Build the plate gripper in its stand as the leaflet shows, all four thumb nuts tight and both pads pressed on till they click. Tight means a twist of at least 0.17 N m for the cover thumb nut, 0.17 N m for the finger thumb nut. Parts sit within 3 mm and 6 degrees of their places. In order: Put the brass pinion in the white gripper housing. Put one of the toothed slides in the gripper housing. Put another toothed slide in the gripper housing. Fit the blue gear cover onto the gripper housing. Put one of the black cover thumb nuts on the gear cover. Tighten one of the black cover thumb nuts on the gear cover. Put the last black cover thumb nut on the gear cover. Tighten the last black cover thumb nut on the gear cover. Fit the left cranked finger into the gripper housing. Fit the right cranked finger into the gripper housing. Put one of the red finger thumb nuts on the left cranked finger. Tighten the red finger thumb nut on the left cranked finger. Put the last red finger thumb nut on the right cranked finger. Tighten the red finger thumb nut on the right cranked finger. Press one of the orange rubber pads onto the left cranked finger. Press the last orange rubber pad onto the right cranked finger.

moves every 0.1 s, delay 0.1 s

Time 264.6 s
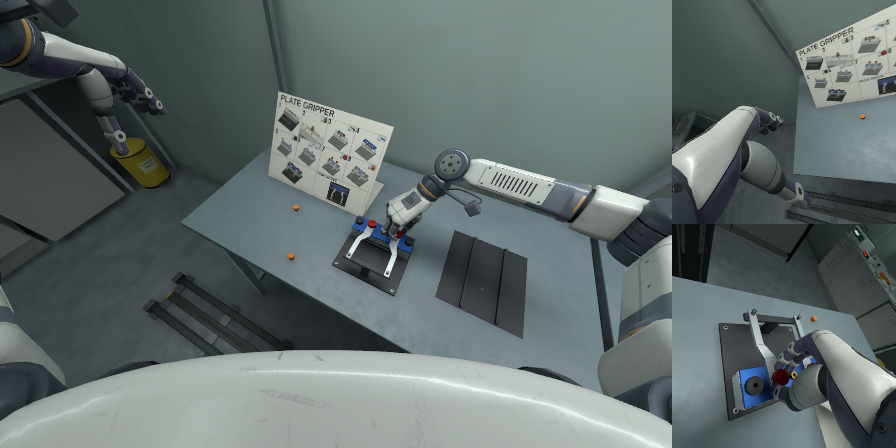C555 R547638336501600500402501483017t514531624i524562625m506563625r490540559l479540554e626572286 L420558339500600500499500400096t515512623i521394624m504394625r487393622l472396602e374570280

R500500501501545501500
R500500500500540501500
R500500500500538501500t502514496r500501499l500501499
R500500500500538500500
R500500500501537500500
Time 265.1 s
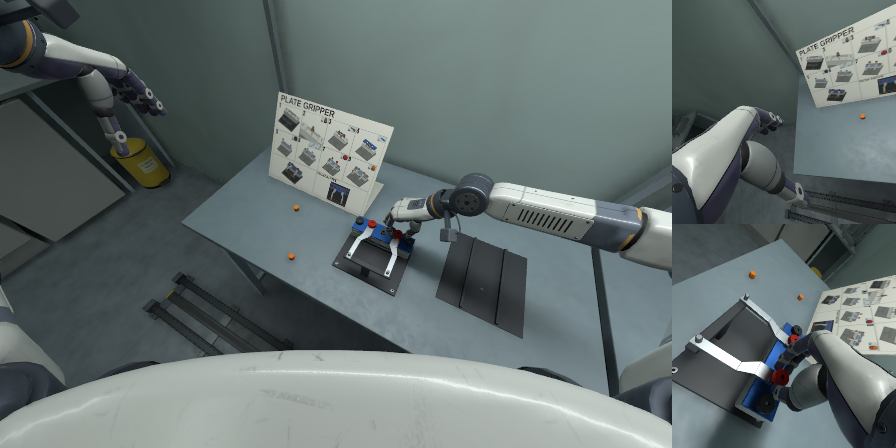C555 R547638336501600500413501549017t514531624i524562625m506563625r490541557l478541552e632569279 L420559339500600500499500400096t515512623i521394624m504394625r487393622l472396602e374571280

R500500500501540500500r499501499
R501500500501544500500
R500500501500548500500
R500500501500553500500
R501500501500558500500
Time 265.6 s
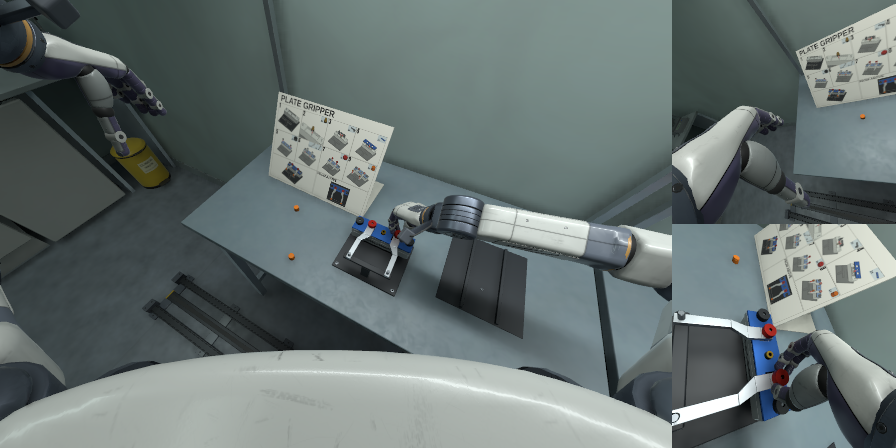C555 R547638336500600500467500594017t515531624i524562625m506563625r490542556l478542551e630576278 L420559339500600500499500400096t515512623i521394624m504394625r487393622l472396602e374571280

R501501500501562500500
R501501500500560499500e455532534
R500500499500541498500
R500500500499518498500
R501500499
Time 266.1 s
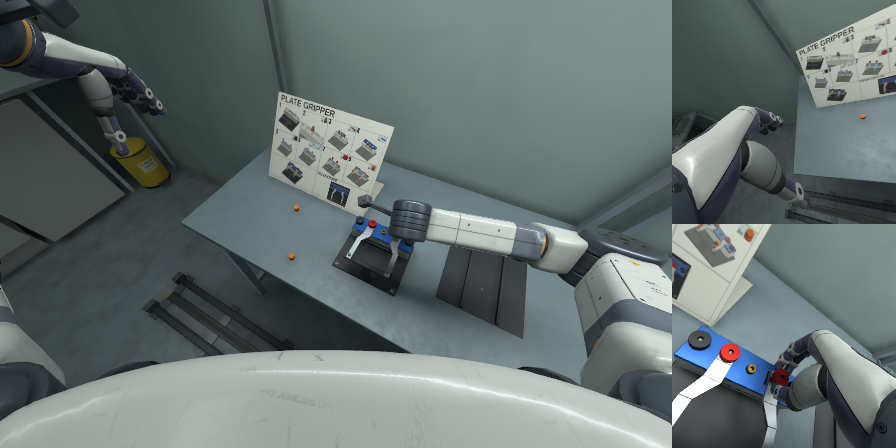C555 R547638336500600501557500582017t515531624i524562626m506563625r490542556l478542551e613591292 L420559339500600500499500400096t515512623i521394624m504394625r487393622l472396602e374570280

hold
hold
R500499500t500508498i499495499m500496499
R501496500500496500500t500501500i500499500m500499500
R501492500500476500500t500498500i500502500m500502500
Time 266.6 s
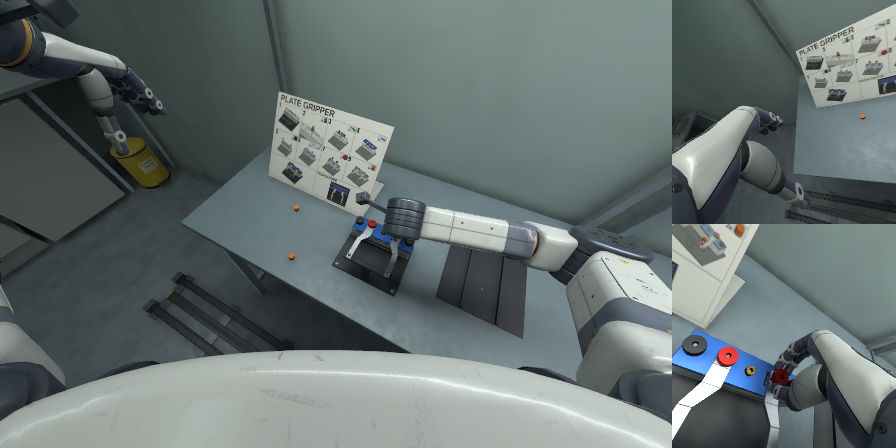C555 R547638336500600500560500580017t515530624i524563626m506563625r490542556l478542551e612592293 L420559339500600500499500400096t515512623i521394624m504394625r487393622l472396602e374570280

R500489500500454500500t500496500i500504500m500504500e537470478
R500491500500441500500t500494500i500507500m500507500r500499502l500499501e544464468
R500496499500438500500i500506500m500505500r500499504l501498503e540465465
R500499499500443501500t500497500l501498506
R499499500500449501500r500499506l500500504e521473479
